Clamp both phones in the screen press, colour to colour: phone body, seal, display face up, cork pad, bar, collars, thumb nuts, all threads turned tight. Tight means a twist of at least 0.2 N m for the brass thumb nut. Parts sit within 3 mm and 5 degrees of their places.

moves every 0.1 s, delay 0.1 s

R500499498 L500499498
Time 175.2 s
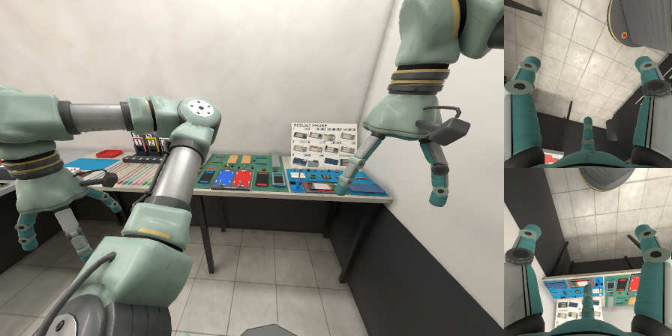C527 R558539315500600500425500566142t500418647i571541647m429541647e582499251 L409570313500600500575500434142t500582647i571459647m429459647e468519347 E541527

B502501501
B506504505
B513509510
L500499501 B520514515
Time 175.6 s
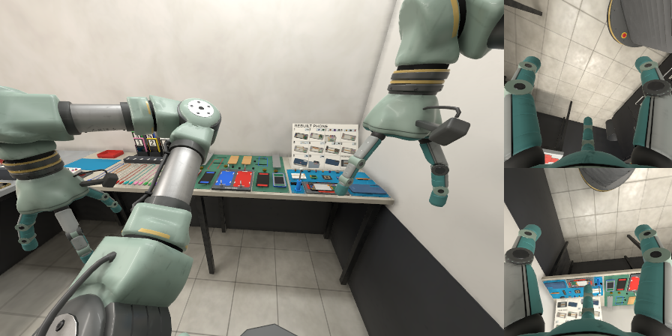C527 R558539317500600500424500566142t500418647i571541647m429541647e581499255 L409569313500600500576500435142t500582647i571459647m429459647e468520349 E541527

B527519519
B532524524
B538528529
B543532533
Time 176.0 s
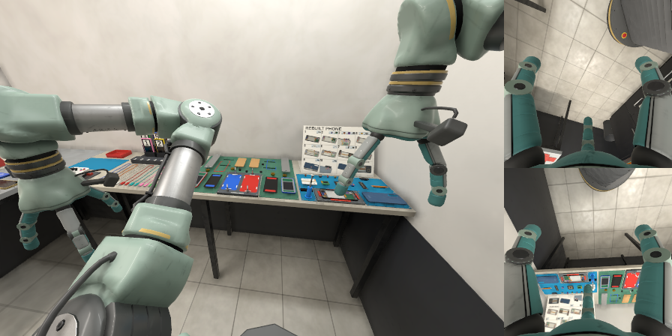C528 R556542323500600500423500564142t500418647i571541647m429541647e580502260 L407573316500600500577500436142t500582647i571459647m429459647e465523352 E541527

B548536536
B551539539
B555541542
B558543544
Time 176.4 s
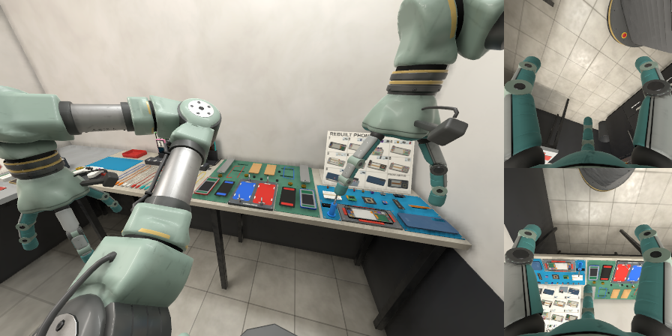C527 R556544324500600500423500564142t500418647i571541647m429541647e580504261 L407574317500600500577500436142t500582647i571459647m429459647e465524353 E541527

B560545545
B561547547
B561547547
B561547547
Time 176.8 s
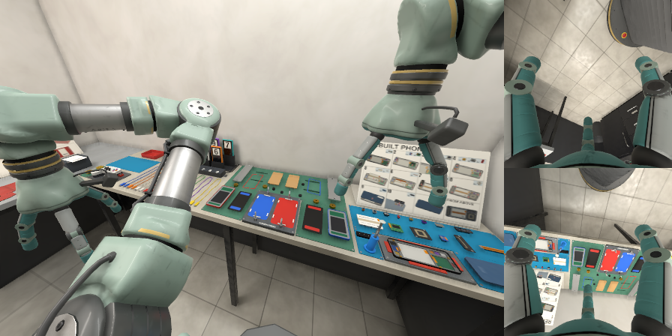C527 R556542327500600500422500563142t500418647i571541647m429541647e582502264 L407572318500600500578500437142t500582647i571459647m429459647e465522355 E541527

B561546546
B559545546
B557543544
B554541541
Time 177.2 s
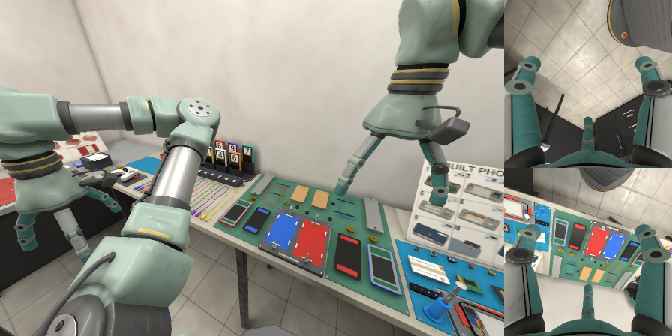C527 R556541327500600500423500564142t500418647i571541647m429541647e581501263 L406571319500600500577500437142t500582647i571459647m429459647e464521355 E541527

B551538538
B546534535
B541530531
B536526527
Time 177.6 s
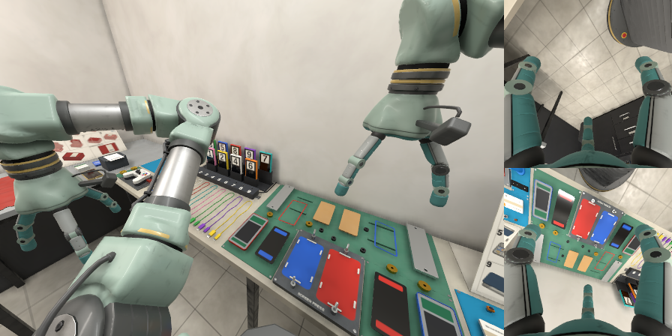C527 R554545324500600499423500564142t500418647i571541647m429541647e579505260 L405576318500600500577500436142t500582647i571459647m429459647e463525353 E541527

B530522523
B524518519
B518513513
B511508508
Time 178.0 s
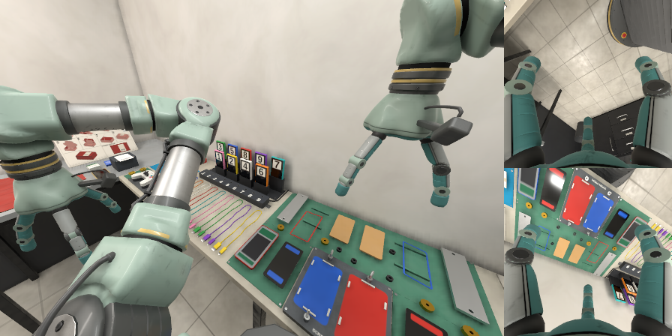C527 R558539323500600500424500565142t500418647i571541647m429541647e582499258 L409570318500600500576500435142t500582647i571459647m429459647e467519353 E541527

hold
hold
L500498497
hold
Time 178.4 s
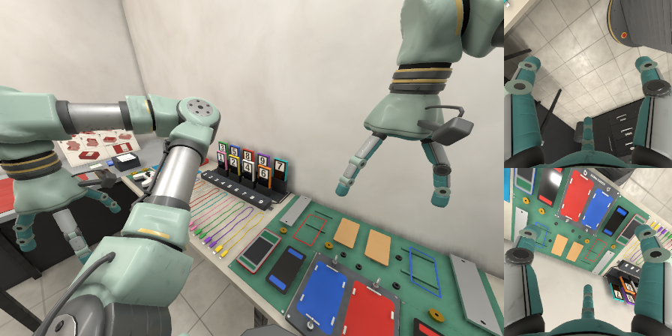C527 R560540320500600500424500565142t500418647i571541647m429541647e584500257 L410571316500600500576500435142t500582647i571459647m429459647e469521351 E541527

hold
hold
hold
hold
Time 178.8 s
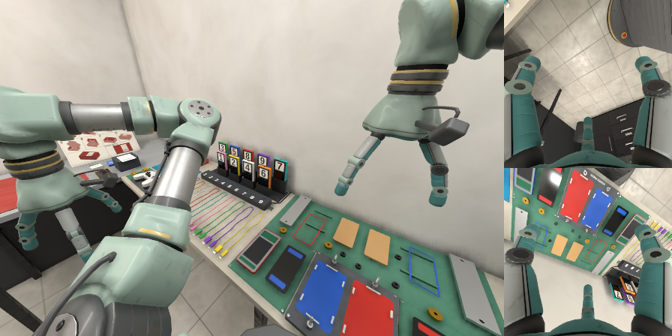C527 R557540319500600499425500566142t500418647i571541647m429541647e580500255 L408571316500600500575500434142t500582647i571459647m429459647e467520349 E541527

hold
R500500498 L500499498
Re502499503 L500500499e501502503
Re506497504 Le500501505
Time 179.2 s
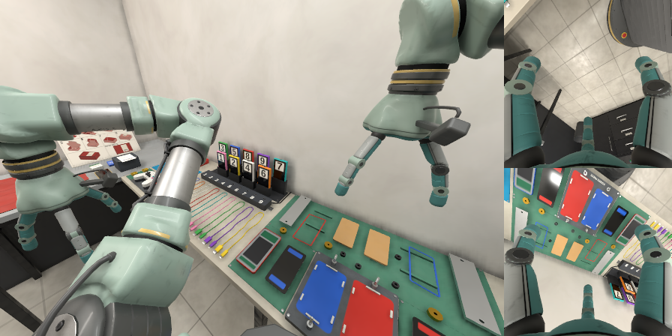C527 R559539321500600500425500566142t500418647i571541647m429541647e582499257 L409570318500600500575500434142t500582647i571459647m429459647e469520352 E541527

Re509493504 Le499499507
Re511492504 Le499498508
Re511492504 Le499497508
R500498497e510492504 L500498498e499497507
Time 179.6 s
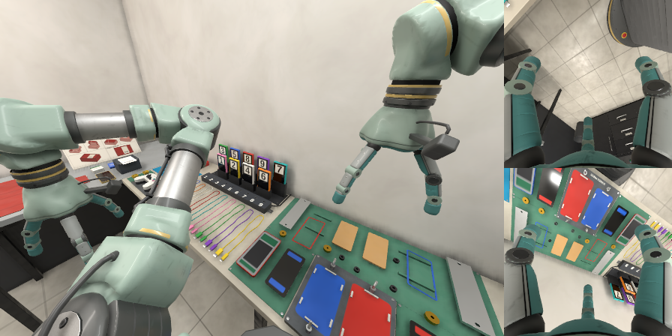C527 R560546321500600500425500566142t500418647i571541647m429541647e587503258 L410577317500600500576500435142t500582647i571459647m429459647e468525353 E541527

Re508494504 Le500498506
hold
hold
hold
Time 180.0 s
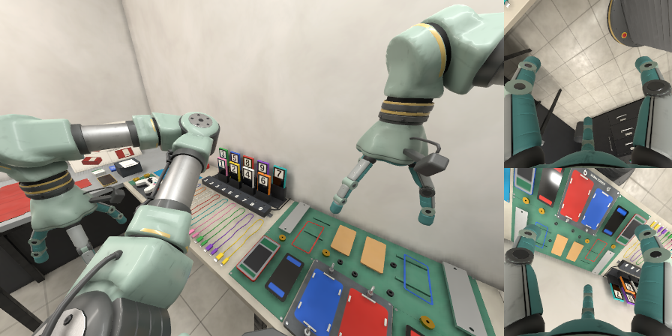C527 R557551316500600500425500566142t500418647i571541647m429541647e587506253 L408582313500600500575500434142t500582647i571459647m429459647e465529350 E541527

hold
hold
E490505
E465518
E431535
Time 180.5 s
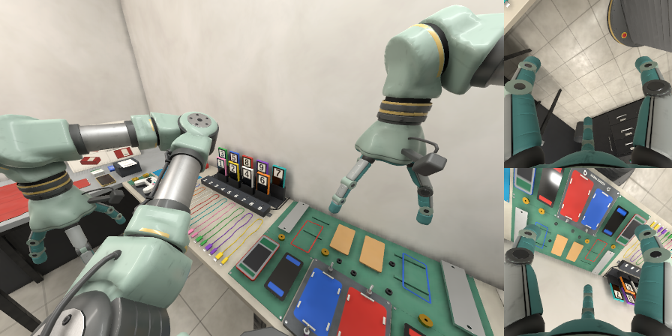C527 R557551316500600500425500566142t500418647i571541647m429541647e586506254 L408582312500600500576500435142t500582647i571459647m429459647e465529350 E539528

E399552
E379562
E378563
E395554
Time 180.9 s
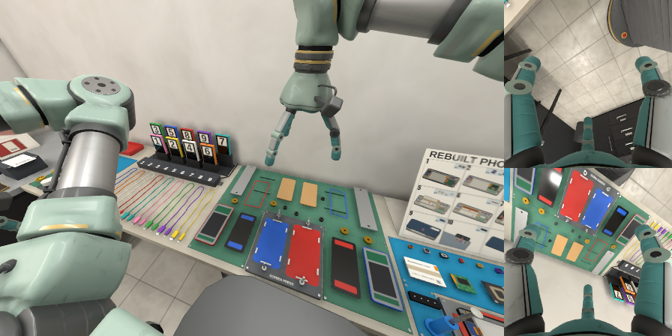C537 R526547332500600500408500538142t500418647i571541647m429541647e574502282 L386578281500600500593500462142t500582647i571459647m429459647e428525335 E514541

E429536
hold
R501499499
hold
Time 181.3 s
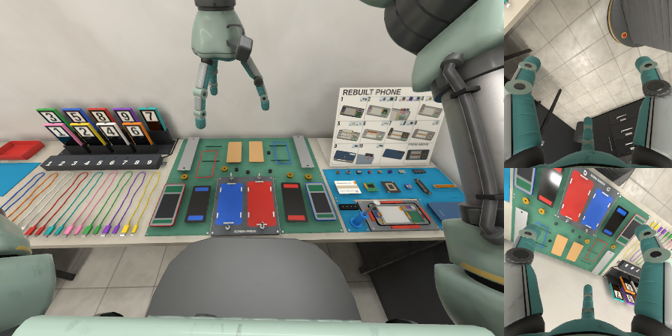C548 R485544337500600500400500502142t500418647i571541647m429541647e548499308 L373574238500600500600500498142t500582647i571459647m429459647e393522304 E500548

hold
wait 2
R507504498500495500500t500502500i498499500m502499500
R514510497500488500500t500511500i491495500m509495500
R526520496500474500500t500512500i490494500m510494500
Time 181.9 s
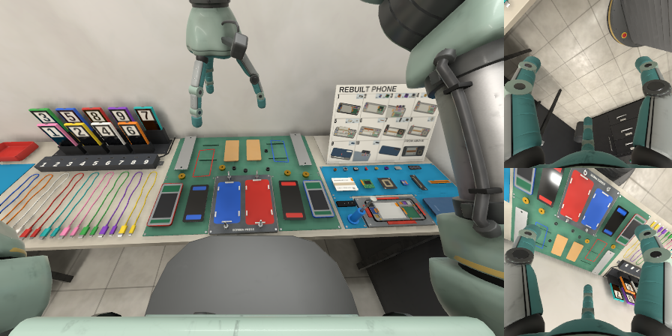C548 R484544337500600500400500498142t500420647i569540647m431540647e548500309 L373574236500600500600500500142t500582647i571459647m429459647e392522302 E500548

R537528495500461500500t500510500i491495500m509495500
R545536495500449501500t500500501i497498501m503498501
R550541494500443501500t500510502i485491502m515491502
R552543493500440500500t500499499i499499499m501499499
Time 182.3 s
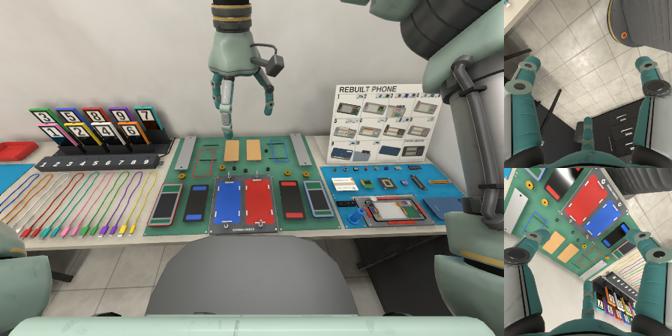C548 R495554336500600500410500457122t500430648i559534648m441534648e563505312 L373574236500600500600500500142t500582647i571459647m429459647e392522302 E500548

R553544493500439500500t500500498
R553544493500438500500t500501499i498499499m502499499
R553544494500438500500t500501499i503502499m497502499
R553544493500438500500
